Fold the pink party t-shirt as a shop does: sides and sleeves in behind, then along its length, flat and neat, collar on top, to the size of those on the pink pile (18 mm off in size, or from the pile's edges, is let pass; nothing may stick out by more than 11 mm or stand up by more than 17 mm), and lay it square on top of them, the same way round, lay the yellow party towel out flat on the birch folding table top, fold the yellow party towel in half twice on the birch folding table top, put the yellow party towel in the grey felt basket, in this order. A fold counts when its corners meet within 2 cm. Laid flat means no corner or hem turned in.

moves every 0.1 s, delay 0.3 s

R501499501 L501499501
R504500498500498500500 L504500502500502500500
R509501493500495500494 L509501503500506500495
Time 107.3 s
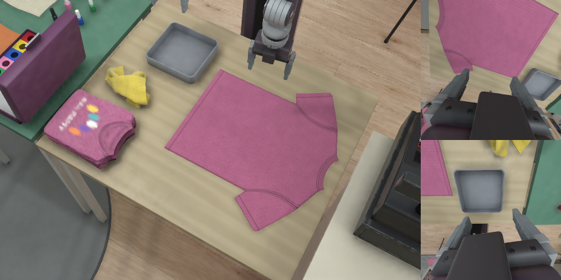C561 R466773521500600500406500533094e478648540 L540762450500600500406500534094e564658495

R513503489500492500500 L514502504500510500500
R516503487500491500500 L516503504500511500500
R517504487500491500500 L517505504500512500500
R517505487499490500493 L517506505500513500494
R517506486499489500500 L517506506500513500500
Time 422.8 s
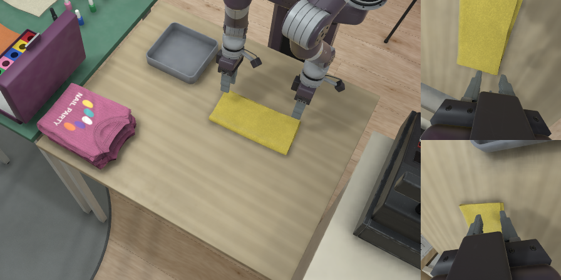C561 R514812471493597475541525588040e517687470 L568810445486597478539526588041e554695431

R505495494504491500500 L506495497502496499500
R506496493504490500500 L507495496502495500500
R507495492504489500500 L507494495502495499500
R507495491504489500500 L507494494503494499500
R508495491504488500500 L507494493503494499500
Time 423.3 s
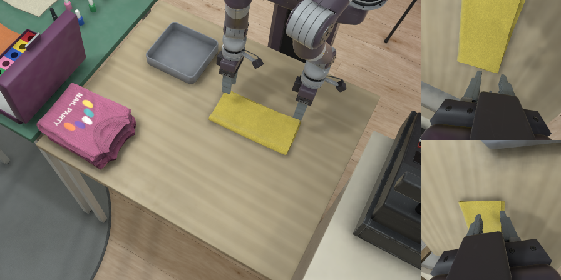C561 R515811469495597478534522591040e517685469 L570809443488597480536523590041e556692429

R510496491505487500500 L506494492503494499500
R511496490505487500500 L506493492503493499500
R512496490505486500500 L507493492504493499500
R513497489505485500500 L508492490504493499500
R514497488506485500500 L508492489504493499500
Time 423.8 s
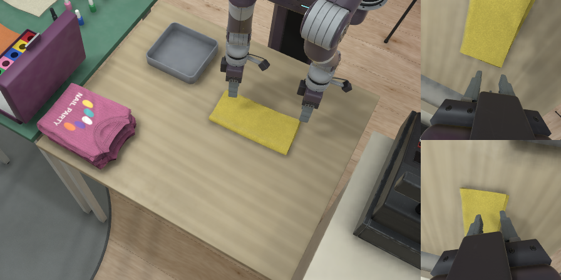C561 R519809464498599485513515598040e520681468 L573806440491598484527518595041e563687425

R515497488506485500500 L507492489503493499500
R515498488505485500500 L507493489503492499500
R516499489504484500500 L507493488503491499500
R516499489503483501500 L506492487503491499500
R517500488502482500500e514504500 L506492487503490499500
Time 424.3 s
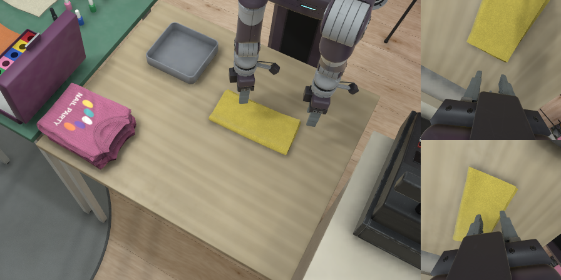C561 R526807458500600495487505599040e525680466 L577802434494599489515511598041e571680421

R519501487501481500500e514506500 L506492486502489499500
R521501487500481499500e515506499 L506492485502488499500
R521500486499481499500e515506498 L505492483502489499500
R522502487500482500500e515507498 L505494483502489499500
R522503486500483500500 L504493483501490499500
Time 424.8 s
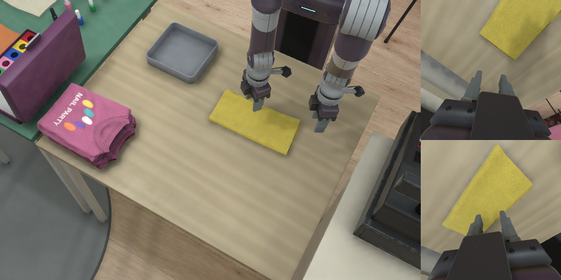C561 R534808451500600501457499590040e533681465 L581799427497600494497506600041e579673419

R522503487500483499500 L503493484501490499500
R522503488499484499500 L503493484501490499500
R522503488499484499500 L503494485502490500500
R521504489499485500500 L503494484501491500500
R520503489500486500500 L502495485501492499500
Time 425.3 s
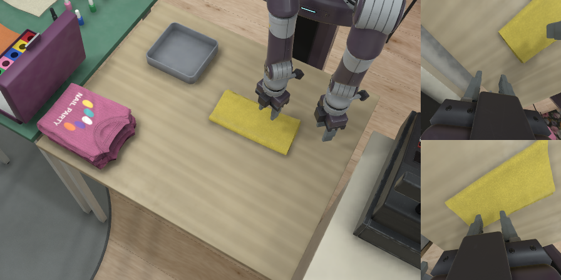C561 R546809443500600501430499571040e541685464 L583795417499600497478503598041e584668419

R519504490500488499500 L501495487501493500500
R518503491500489499500 L501495487501493500500
R516503492499490500500 L502496489501494500500
R510501496499493500500 L501497494500496499500
hold
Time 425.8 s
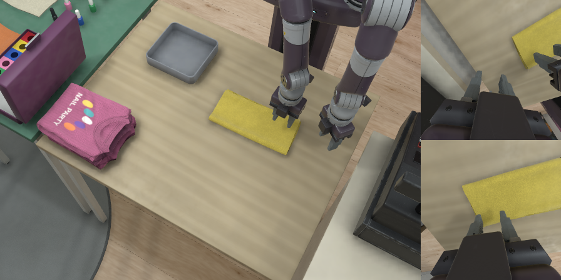C561 R557812437500600501414499551040e547690464 L585793409500600499463501593041e587666418

R500499501
R499499501 L499499501500500500500
hold
hold
hold
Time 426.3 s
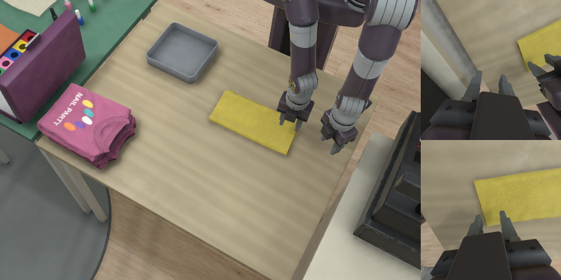C561 R561813434500600500409500542040e550692465 L585792406500600500457500590041e588666418

R499505501
R497511502
R497515502
R498516501500500499500
R498515501
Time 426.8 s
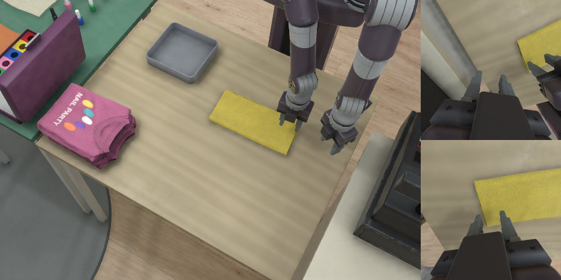C561 R561814434500600500409500542040e550693464 L585792405500600500457500590041e588666418

R498513501
R499511501
R500508501
R500504502
hold
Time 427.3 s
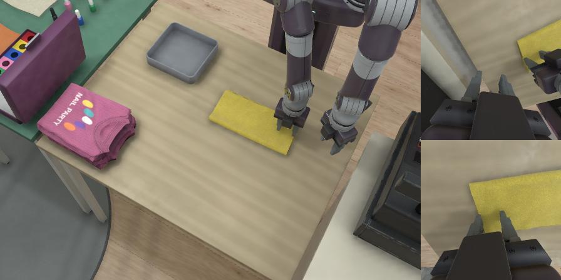C561 R560822434500600501409500542040e549701464 L585792405500600500457500590041e588666418

hold
hold
R500500501
R500501501
R500502501
R500502501
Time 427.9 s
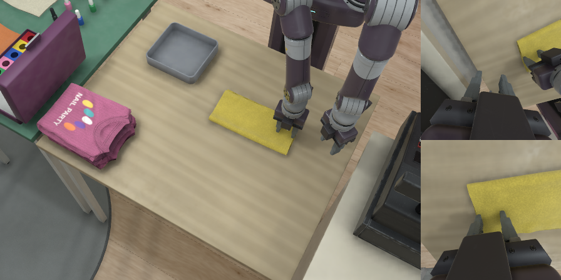C561 R560824435500600500409500542040e549703464 L585792405500600500457500590041e588666418

R500503501
hold
hold
hold
R499502501500500500495 L500499501
